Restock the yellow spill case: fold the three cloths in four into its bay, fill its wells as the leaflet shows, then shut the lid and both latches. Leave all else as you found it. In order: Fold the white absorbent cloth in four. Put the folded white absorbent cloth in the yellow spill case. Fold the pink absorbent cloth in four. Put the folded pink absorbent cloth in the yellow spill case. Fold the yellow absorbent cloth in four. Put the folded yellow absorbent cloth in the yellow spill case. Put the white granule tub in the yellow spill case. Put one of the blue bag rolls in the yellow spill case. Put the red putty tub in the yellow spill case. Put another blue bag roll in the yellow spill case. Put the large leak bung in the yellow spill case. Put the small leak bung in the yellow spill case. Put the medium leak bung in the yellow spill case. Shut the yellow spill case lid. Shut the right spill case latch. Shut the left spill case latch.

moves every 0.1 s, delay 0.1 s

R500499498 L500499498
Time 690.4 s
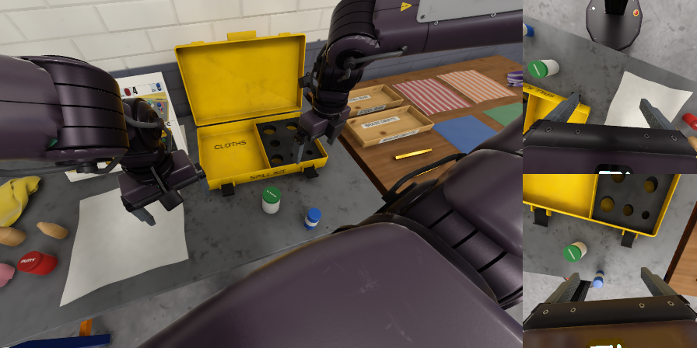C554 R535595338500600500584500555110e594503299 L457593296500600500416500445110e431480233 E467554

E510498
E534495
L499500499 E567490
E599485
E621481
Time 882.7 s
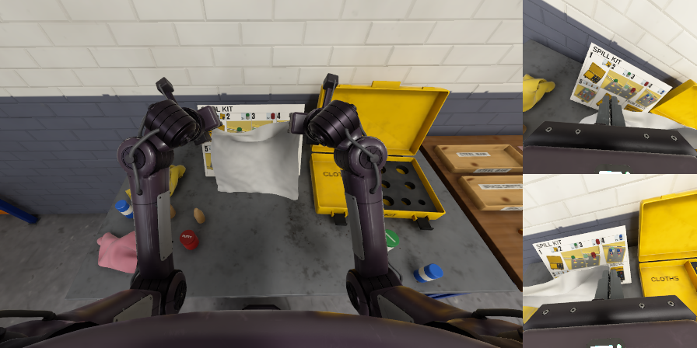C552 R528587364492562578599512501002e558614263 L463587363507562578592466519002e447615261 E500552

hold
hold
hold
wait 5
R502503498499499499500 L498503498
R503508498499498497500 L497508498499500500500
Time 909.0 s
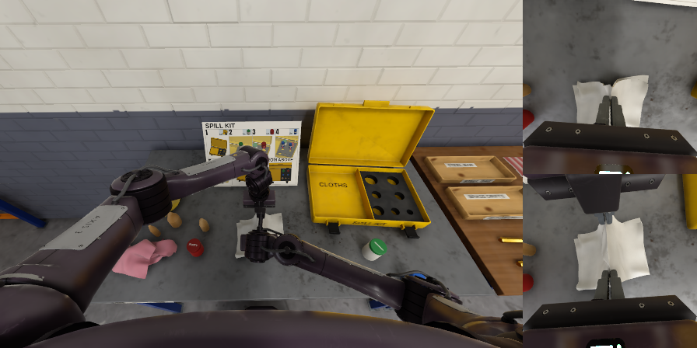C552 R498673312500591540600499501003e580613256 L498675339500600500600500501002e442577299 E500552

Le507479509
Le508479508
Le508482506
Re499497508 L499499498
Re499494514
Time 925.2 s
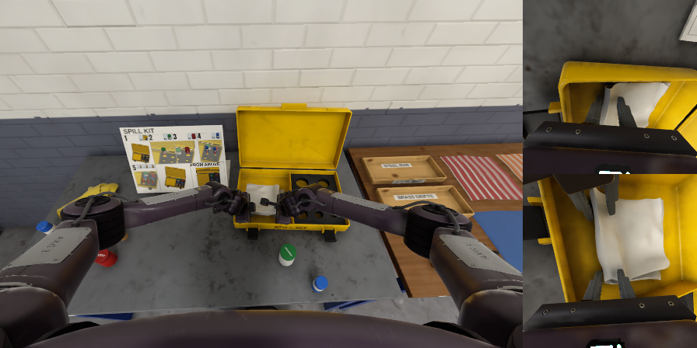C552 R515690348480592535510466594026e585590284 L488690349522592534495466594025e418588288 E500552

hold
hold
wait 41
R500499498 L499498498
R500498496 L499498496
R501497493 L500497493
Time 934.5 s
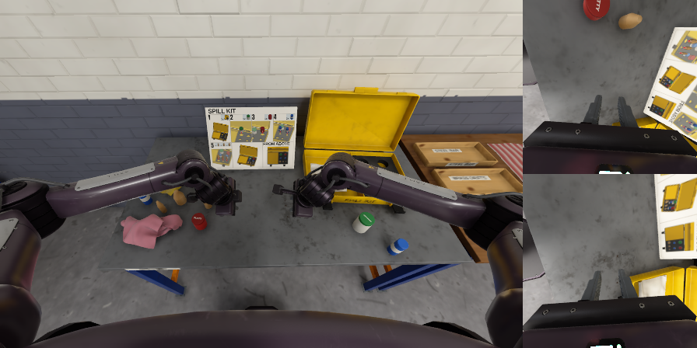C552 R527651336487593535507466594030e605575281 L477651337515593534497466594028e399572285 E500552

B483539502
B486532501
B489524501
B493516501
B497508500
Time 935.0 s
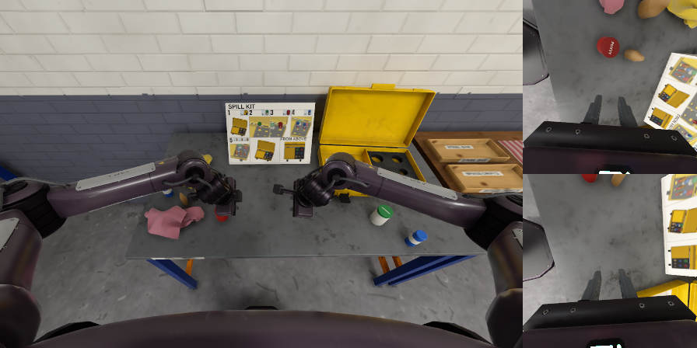C552 R528650336487593535507466594030e606575282 L478651337515593534497466594028e400572286 E500552

hold
hold
hold
hold
hold
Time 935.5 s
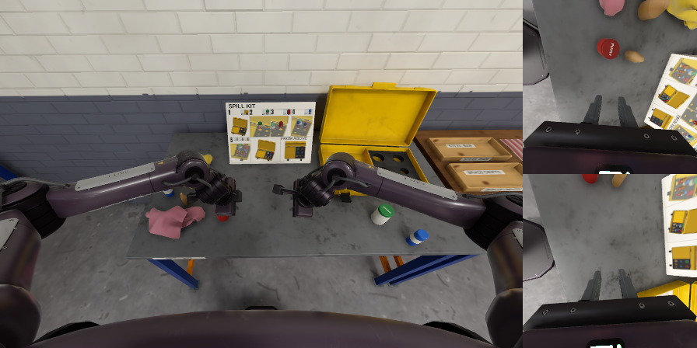C552 R526651335486593535507466594030e604575281 L477651337515593534497466594028e397572285 E500552

R502498495501504503500 L486499494500506502500
R507498493502509507503 L475500490499513504500
R509499491502510508500 L472501489498515505500
R509499491502510508504 L474502489498515505500
R508498492503510508500 L474502490498514504500
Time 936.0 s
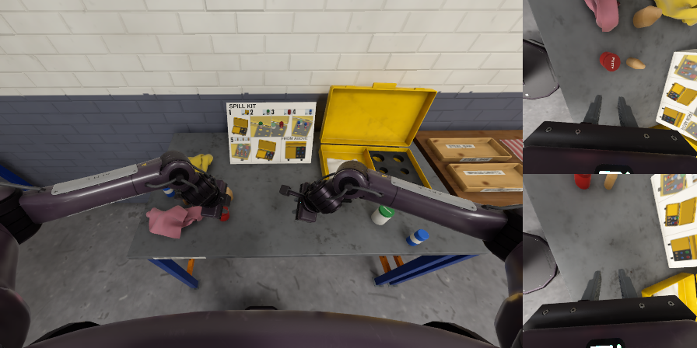C552 R530650333482590540524465590030e611575273 L466651333515595529519469593028e390568279 E500552

R508498492503510509505 L474503490498514504500
R508498492502511509500 L474503491499515505500
R508498492502511508500 L475503491499515505500
R508499492502510508500 L476504491498514505500
R509499492503510508503 L477505492498514505500
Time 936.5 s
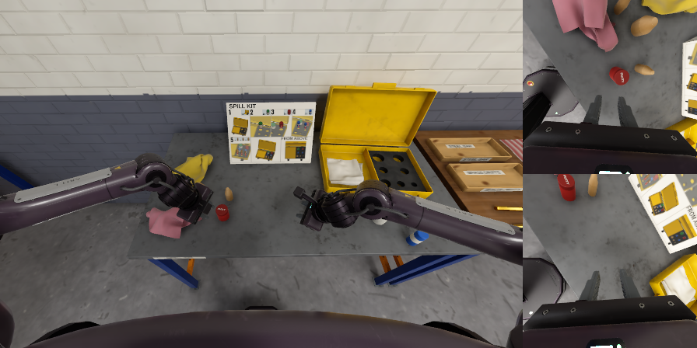C552 R535649329477585548548467582035e619573262 L452653328514597522547474585028e383564272 E500552

R509498492503510508500 L477505493499514505500
R509498491502510508500 L478504494499515505500
R509498491502510508500 L479505494498515505500
R509498492503510508503 L481506495498514504500
R509498493503510508500 L481506496499515504500
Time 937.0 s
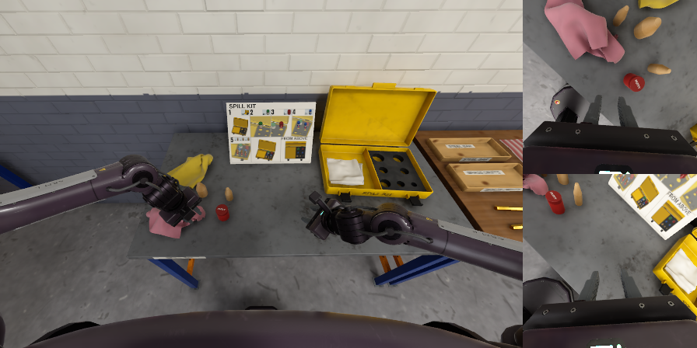C552 R540649325474579556567472569041e625569252 L440657325511598515571482568028e380562269 E500552

R509498492502510509500 L482507495499516503500e499496499
R508498491502510509500 L483509495498517503500e500497501
R509499492503510508503 L483510496498517503500e500498501
R509499492503510508500 L483512496498517503500
R509498492503510508500 L483513496499517503500
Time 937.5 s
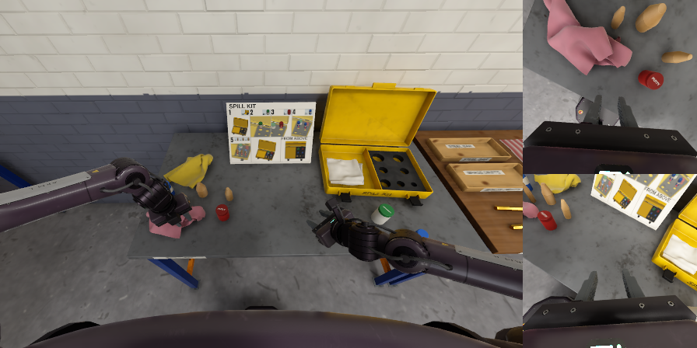C552 R545648321474572565583482553044e627565245 L430662324509599508590489543028e379561268 E500552

R509498492503510508500 L484515496499517503500
R510498492502510508503 L485516496498516503500
R509498492502510508500 L486517497498516503500
R509498492503510508500 L486518497499517503500
R510499491503510508500 L487519497499517503500
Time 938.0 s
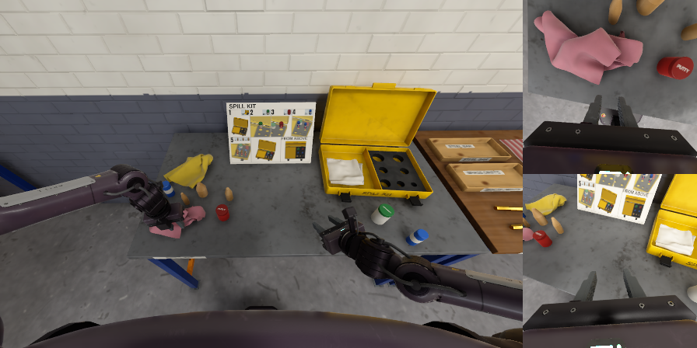C552 R550647317477565572593494535047e629564241 L422672322505600503599495512028e381563269 E500552

R510498491502510508503 L487519498498517503500
R509498492502510508500 L488520498498517503500
R509499492502510507500 L490519498499516503500
R505499495502506504500 L494512498500509502500
R501499498501502502500 L497503499500503501500
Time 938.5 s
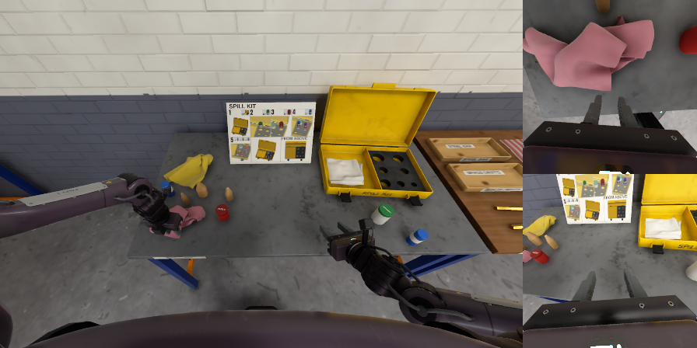C552 R554646314481560578598505519050e629564238 L416682322500600500599500484028e384566273 E500552

hold
hold
L501499499
hold
R500500499
L501499500
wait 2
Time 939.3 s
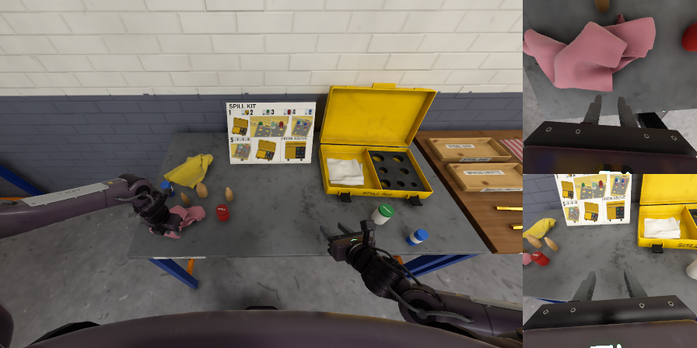C552 R554647314481560578598506519050e629564238 L416682322500600500599500484028e384566273 E500552

hold
L498507501
L496513503500499500503
L495515504
L496514503
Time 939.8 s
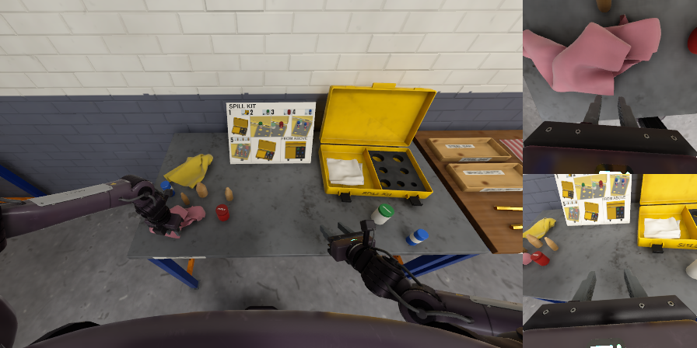C552 R554647314481560578598506519050e629564238 L415686324500600499599500484031e386568275 E500552

L497512503
L497510502501499500500
L498508501
L498506500500499500500
L499505500
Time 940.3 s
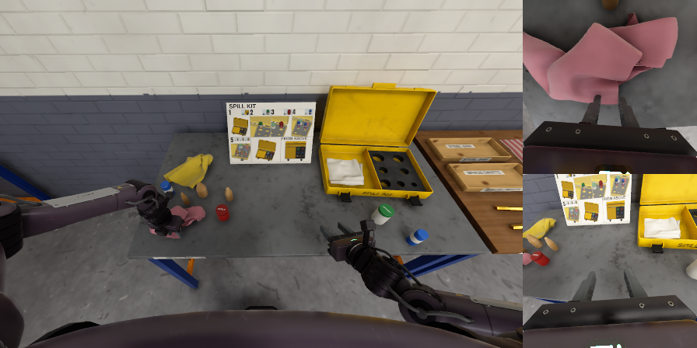C552 R554647314481560578598506519050e629564238 L413692325500600500599500486031e389571276 E500552

L500505499
L500504499
L500503499
L500502499
L500502498
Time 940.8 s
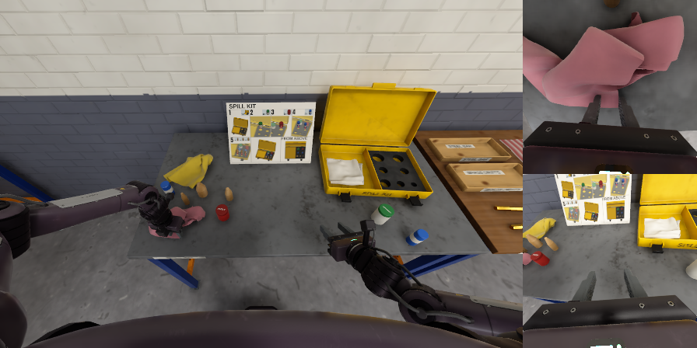C552 R554647314481559578598506519050e629564239 L413694325500600500599500486031e390573277 E500552

hold
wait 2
L500502499500500500490
L500502499500500500490
L500502498500500499490
hold
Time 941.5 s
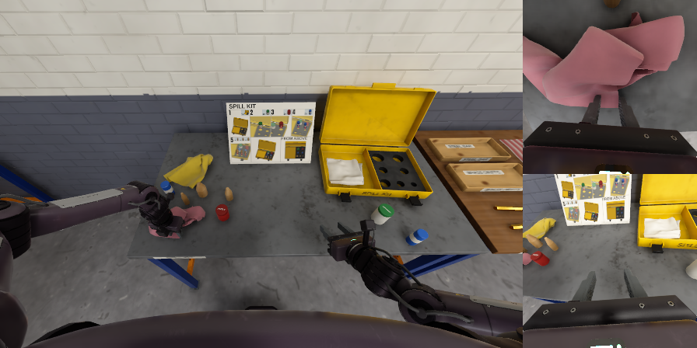C552 R554647314481559578598506519050e628564239 L413694326499600500599501486031e389573277 E500552

hold
L501502498499500499497
hold
hold
L501502498500501500491
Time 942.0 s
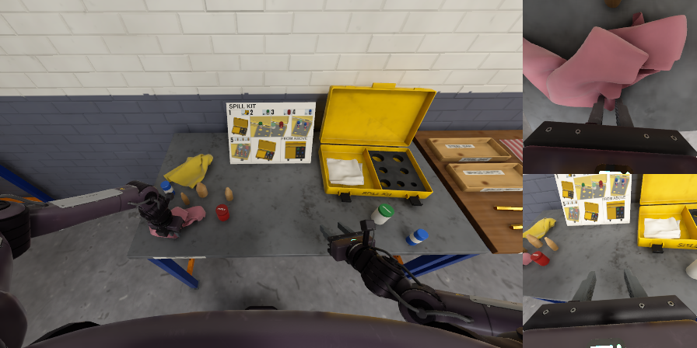C552 R554647314481560578598506519050e629564239 L413694325500600500599500486019e390573277 E500552

hold
hold
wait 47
L500502498500500499495
L500502498500500499495
L501502498500500500495
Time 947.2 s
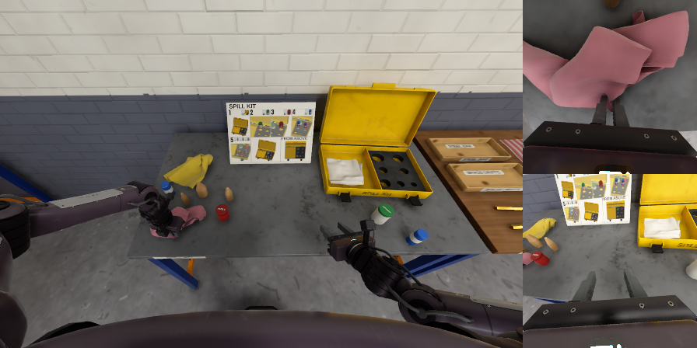C552 R554647314481560578598506519050e629564239 L413694325500600500599500486010e389573277 E500552

hold
hold
hold
hold
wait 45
L501488496501494498500
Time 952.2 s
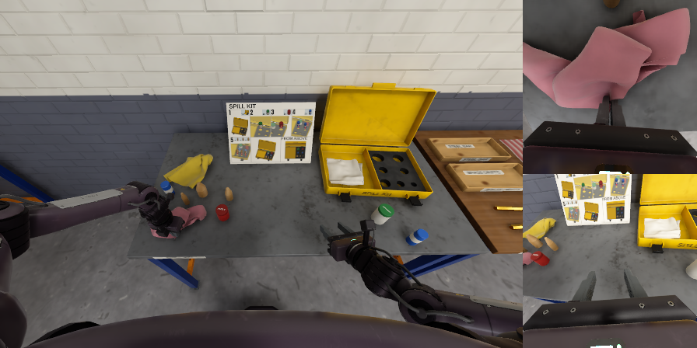C552 R554647314481560578598506519050e629564239 L413694325500600500599501486003e389573277 E500552

L501474494503487496500
L500467495504485496500
L501467494504485496500
L502467494504485496500e484482482
L502468495503485496500
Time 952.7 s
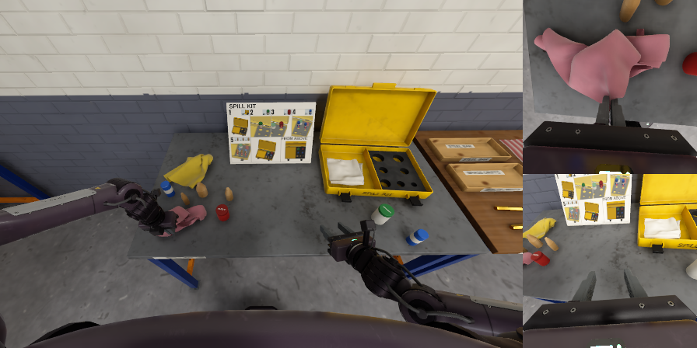C552 R555647314481559578598506519050e629564239 L414678323506600508599493512003e379564266 E500552

L502469496503485496500
L502469496504485496500
L502469495504486496500
L501469495503486497500
L502470496503485497500
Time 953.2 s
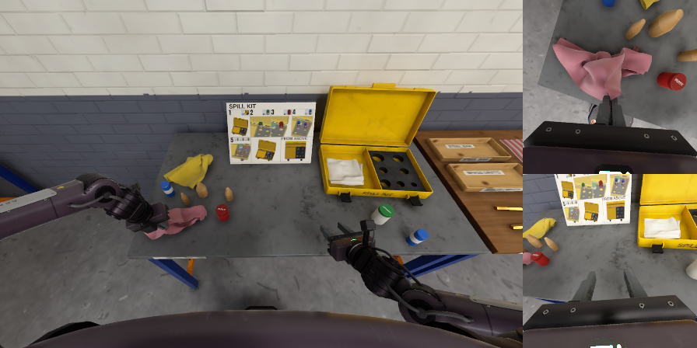C552 R554647314481559578598506519050e629564239 L415661321509598517591485539003e373556254 E500552

L503471497504485496500
L502471496504485496500
L502471496504486496500
L503471496502485495500
L504472496500484494500
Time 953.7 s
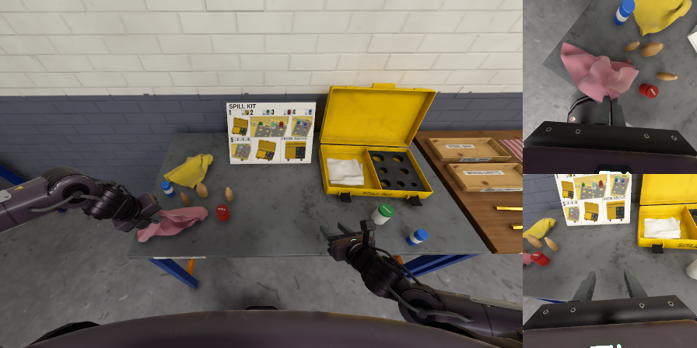C552 R554647314481560578598506519050e629564239 L416645319510596526575475562003e370551244 E500552

L506472496500484493500
L507471496500484493500
L509471495500484493500
L510472495500485493500
L511472496500485493500
